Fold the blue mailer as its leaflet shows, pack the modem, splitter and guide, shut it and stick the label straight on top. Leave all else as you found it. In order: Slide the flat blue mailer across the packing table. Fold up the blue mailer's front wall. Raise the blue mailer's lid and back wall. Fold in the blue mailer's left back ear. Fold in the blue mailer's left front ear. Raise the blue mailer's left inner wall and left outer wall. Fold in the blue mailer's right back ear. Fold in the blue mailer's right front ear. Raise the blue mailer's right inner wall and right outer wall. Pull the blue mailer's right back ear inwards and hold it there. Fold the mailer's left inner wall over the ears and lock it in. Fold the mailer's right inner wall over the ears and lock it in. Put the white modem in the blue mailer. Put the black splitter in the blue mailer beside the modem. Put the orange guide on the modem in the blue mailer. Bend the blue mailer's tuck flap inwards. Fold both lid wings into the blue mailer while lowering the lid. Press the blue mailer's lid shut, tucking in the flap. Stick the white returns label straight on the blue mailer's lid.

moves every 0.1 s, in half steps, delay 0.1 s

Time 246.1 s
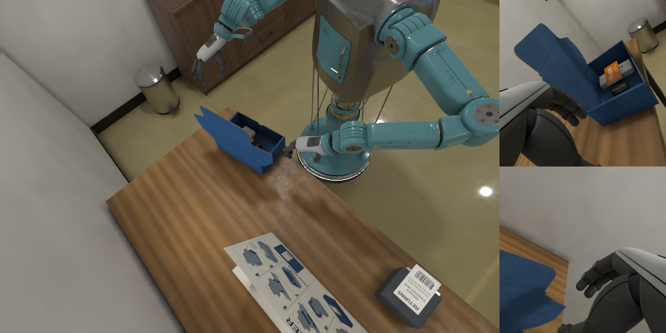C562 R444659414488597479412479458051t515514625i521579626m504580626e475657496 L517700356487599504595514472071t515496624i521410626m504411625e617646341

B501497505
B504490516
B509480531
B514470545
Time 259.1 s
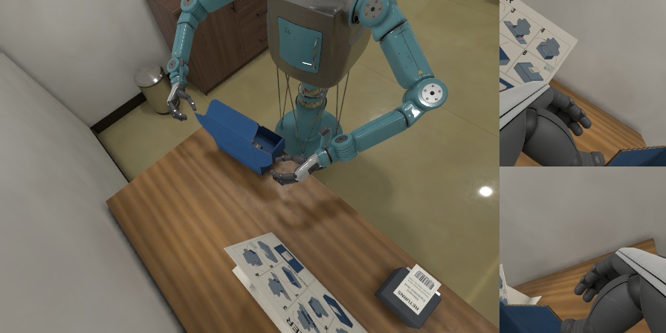C562 R409697412567527431428501430034t515522624i521571625m504572625e415663527 L495697346409526533533498594034t515478624i521429625m504428625e609672386

hold
hold
hold
R513500496496514501500t500502500i500499500m500498500 L498500523497502503500t500498500i500503500m500502500
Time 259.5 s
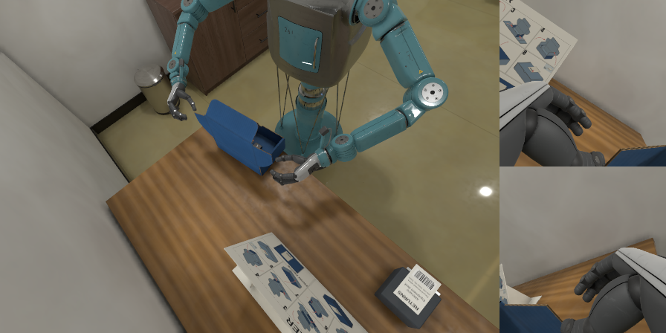C562 R409697412567527431428501430034t515522624i521571625m504572625e415663527 L495697346409526533534498594034t515478624i521429625m504428625e609671386

R528500494494528502500t500504500i500496500m500496500 L495500543495502504500t500496500i500505500m500505500
R537502490497528503500m500496500 L486500545495502504500t500496500
R537500484497520503500t500503500i500496500m500496500 L474498532t500496500i500505500m500505500
R539500475t500503500i500496500m500496500 L463500525t500496500i500505500m500505500
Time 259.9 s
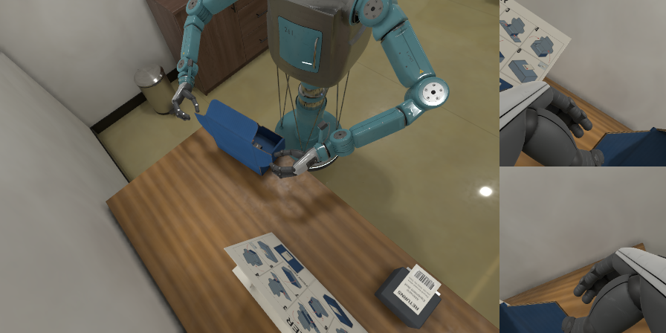C562 R414697411556526421419499442028t515525624i521568625m504569625e418670531 L493697353409525533535502594027t515474624i521433625m504432625e610671386

R538500473t500503500m500496500 L462500519i500505500m500505500
R526498480500500500500t500503500i500496500m500496500 L477500513t500496500i500505500m500505500
Rt500503500i500496500m500496500 L491500505t500496500i500505500m500505500
Rt500503500i500496500m500496500 Li500505500m500505500
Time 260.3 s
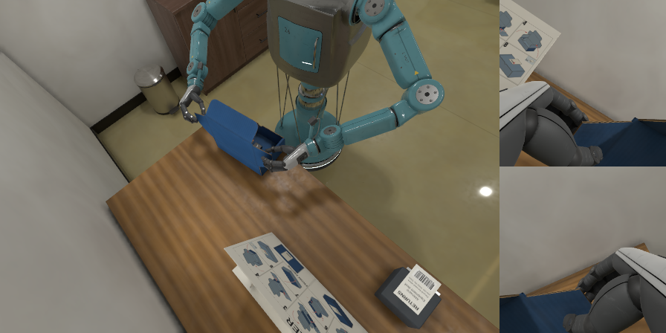C562 R421697406553525419417498445020t515528624i521563625m504564625e421677529 L486697357409525533535502594017t516470624i521439625m504438625e605669383

Rt500503500i500496500m500496500 Lt499496500i500505500m500505500
Rt500504500i500496500m500496500 Lt499496500i500505500m500505500
Ri500496500m500496500 Lt500496500i500506500m500505500
Rt500504500i500496500m500495500 Lt500496500m500505500
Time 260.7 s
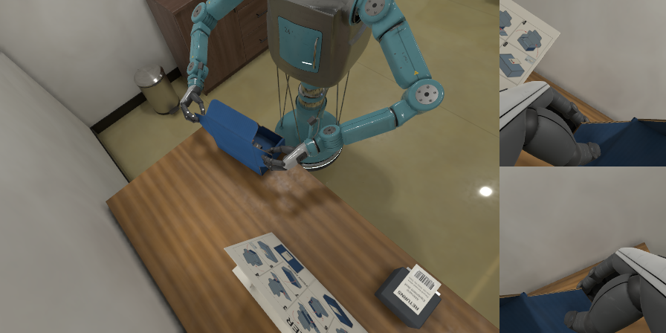C562 R421697405553525419417498445012t515532624i521558625m505559625e421676529 L486697357409525533535502594007t515466624i521445626m504444625e605669383

Rt500504500i500496500m500495500 Lt500496500i500504499
Rt500504500i500495500m500495500 Lt500499500m500501499
Rt500504500i500495500m500496500 Lt502486495i499511496m500505497
Rt500501500i500499500m500499500 Lt504472487i498520491m501509495
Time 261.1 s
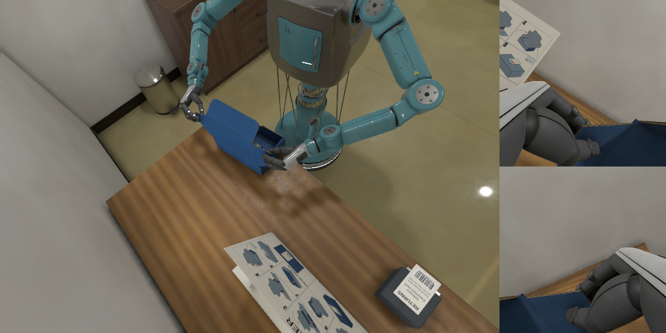C562 R421697405553525419417498445002t515536624i521553625m505554626e421676529 L486697357409525533535502594000t515463625i522448626m504448626e605669383

Rt501514495i499492496m500495497 Lt505463480i497526486m501513493
Rt503528487i498483491m500491494
Rt505536480i498478487m501487492 Li498527485m500513492
hold
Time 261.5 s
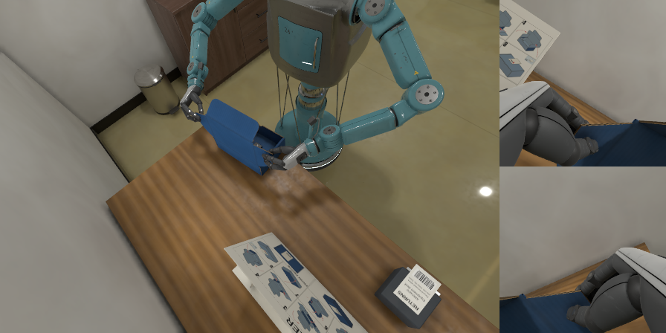C562 R421697405553525419417498445000t515539624i521551625m504552625e421676529 L486697357409525533535502594000t515461624i521450626m505449625e605669383

Rt505535481i497477488m499486493 Lm500513493
Rt505534481i497477487 L501500502
Rm496486492
R502500501500502500500
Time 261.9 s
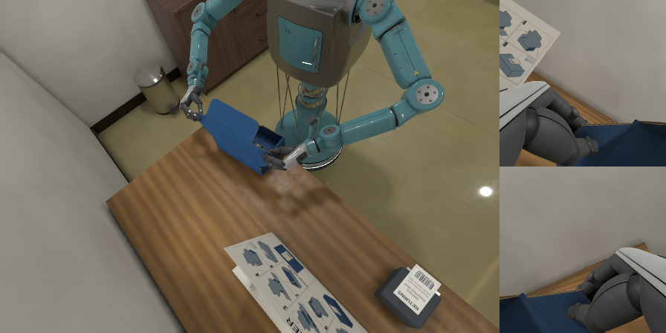C562 R421697405553525419417498445000t515540623i521551625m508552625e421676529 L486697357409525533535502594000t515461624i521450625m508449625e605669383

R509502504500514500500 L500498506498486501500e501492496
R519502509500530500500e538556517 L501498512499470502500
R525504514500538500500e552568515 L504502515501462502500
R527504513498540499500e559568504 L502502516502462499500
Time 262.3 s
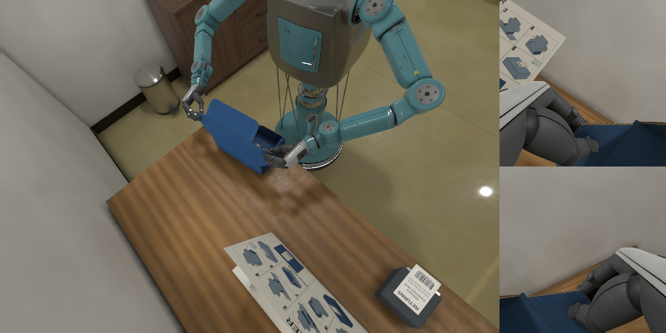C562 R422697406544526414411498454000t515540623i521551625m507552625e425682531 L486697358406525523525503597000t515461624i521450625m509449625e605667382

R527504509498540499500e563566495 L500502521502462499500t506464480i497525486m497514492
R531506508499538498500e566564484 L497502526501462502500
R537506506499538498500e572564474 L494504533501462502500
R542506503499538498500e579560464 L490506540500462500500m502513493
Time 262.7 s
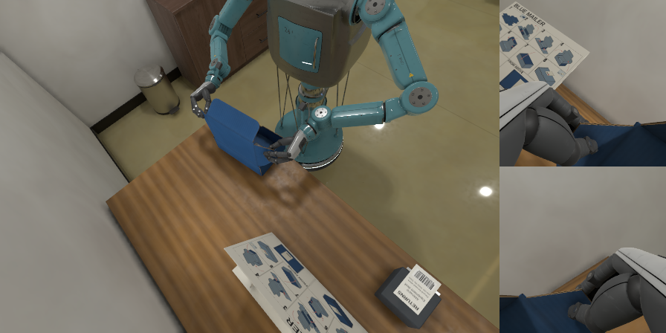C562 R426697409518525405402498481000t515540623i522551625m507553625e437695531 L487697360403524496497502600000t514461624i521450625m503449625e602671382

R546506495499540498500t506533482m498484491e584556452 L485506544502462499500
R549506489500538500500e587548441 L479504543502462501500
R547506483500538500500e585538433 L474504540502462501500i497526486m504511494
R542508480499538498500t506534481i497477487m500488493e582526430 L473504537502462501500
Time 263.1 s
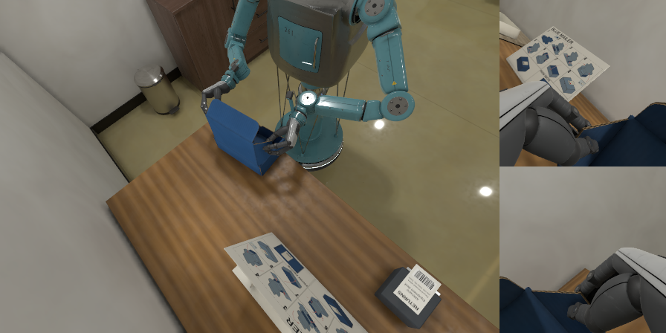C562 R432697410490524403401498510000t516540623i521551625m505551625e453706522 L486697367408524469468502595000t516461624i521449626m501450625e589682386

R538510481501534498500 L473506537502466499500
R538512487501528498500 L479508537502472499500t504464480i497527485m497514492e430548548
R540520501502516499500t504536480i497478488m497486492 L493518541502484499500e469548552
R540532516504502499500 L508532543501498498500e505542548
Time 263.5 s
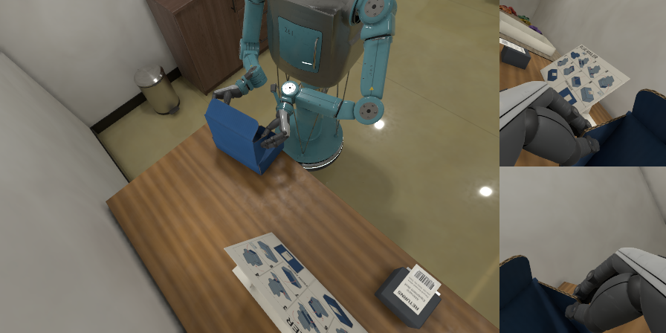C562 R438698408464524410407499537000t518539624i522551625m508552625e469710509 L484698372420524445443501582000t516461624i521448626m508448626e573692394

R536544523504492499500 L514544544501510496500e533538543
R531552523504484499500 L514554537501516496500e544530533
R520560513504476501500i497476487m500487493 L509562525501524496500
R507564502504468501500t503534481 L500566508500532494500
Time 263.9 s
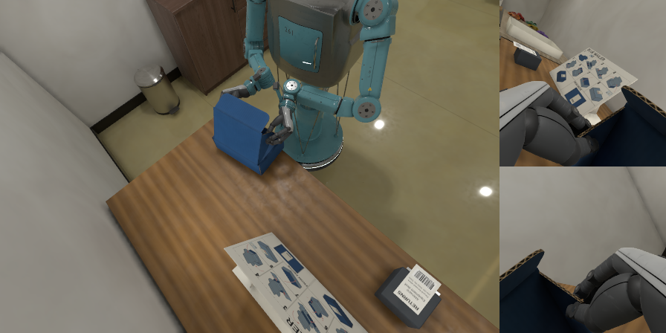C562 R444705414463524410407498538000t518540623i522553625m504552625e472712516 L488704379421524444443503582000t517460624i521447626m506448626e578699402

R494556485504466501500i497474486m499485491 L489562491500534494500
R486544473502468501500m496482489 L480552479501530496500
R489534474i497475487 L481538484503522497500
R497524482503486497500t503534482m499484491 Lt501466481i496532483
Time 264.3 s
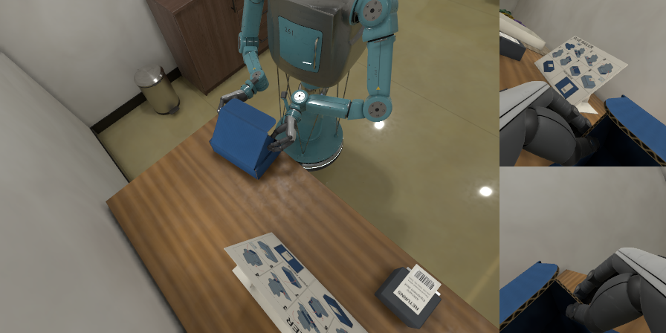C562 R442714414478524405402494521000t518539623i521553625m506554626e465711524 L488713377413523457457507590000t519460623i522445627m506445627e585697400

L492518502
hold
Rt501528487i497479490m500487494 Lt500468483i496530485m499516491
Rt500511496i499492497m499495498 L493516504t499474488i497526488m499514493
Rt499500500i499500500m499500500 L493518504t498479491i497523490m499512494
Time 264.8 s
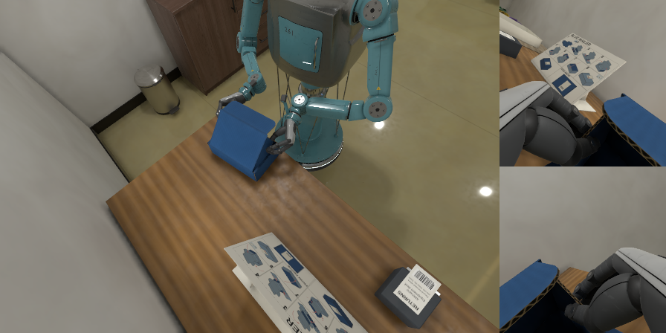C562 R441716413479523405402493520000t519539623i522553626m506553626e464710524 L487715376413523457458507590000t519461623i522445627m506445627e585697400

Rt499499500i499501500m499501500 L493518504t498482493i497521491m500511494
Rt500499500i500501500m500502500 L495518504t498483494i498519492m500510495
Rt500499499i500501499m500503499 L495516505505512496500t498485495i497518493
Rt500496500i500504499m500507500 L495514505t497485495i496517493m500508496
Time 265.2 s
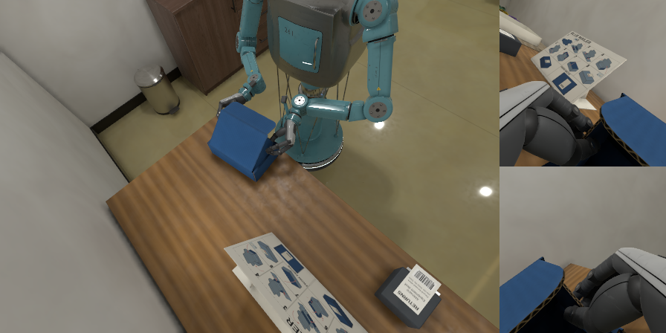C562 R442717412482525405402494517006t518535624i522557626m505555626e463710524 L487716376412523458459507591002t518462624i524445627m505446626e586697400

R505500496t498489500i500513499m500513500 L495516505t498485495
R509500504t498483500i500519498m500516500e495498504 L495514505t499486496i497516494
R516500512t498481501i499523498m499517500 L497512505
R519500524t498482501i499521498m499517500 Lt500487496m499506497
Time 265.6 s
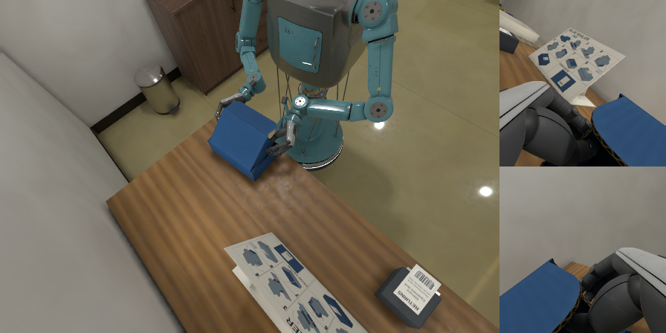C562 R443717413484525405401495516029t517525624i522569625m505568625e463710525 L487718376411524461461506592001t516462624i521446627m505447626e586697400

R523500537504498499500t499486501i499512501m499514500
R522498550506496500500t500493500i500504502 Li500513495m500505498
R501492558513488503500i500499502e467480561
R479484558521480502500e434462568
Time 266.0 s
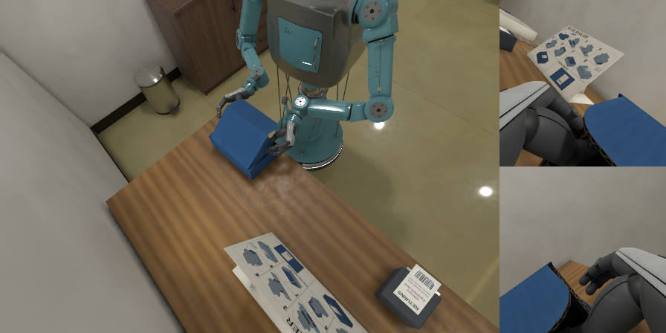C562 R447717420485527405401495514066t515507625i521589625m504586625e463710532 L487718377411525462462506592000t516462624i520447626m504448625e587697400

R472472543527476501500i500499500e421452551 Lt500487496m500504498
R479464522530474502500
R484460509530474502500
R487458504530474502500
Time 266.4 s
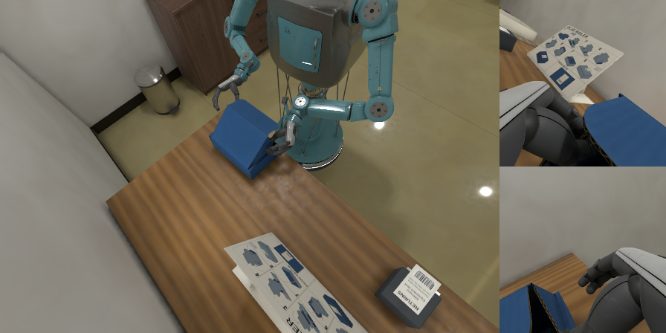C562 R444712430500544410400492496066t516506625i521587626m504587625e448701542 L487718377411525462463506593000t516462624i521447626m504448625e587697400

R493458498530474502500
R500460494530474502500
R507462488530472502500
R512462484530472502500e450456454
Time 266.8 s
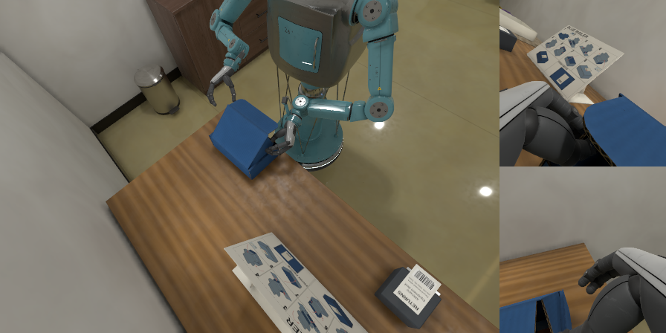C562 R443704430515563423403494476066t516506625i521588626m504587625e435691540 L487718377411525462463506593000t516462624i521447626m504448625e587697400

R517464481530474502500e457462441
R523466477529474500500
R527468470529474500500
R529472463530474502500
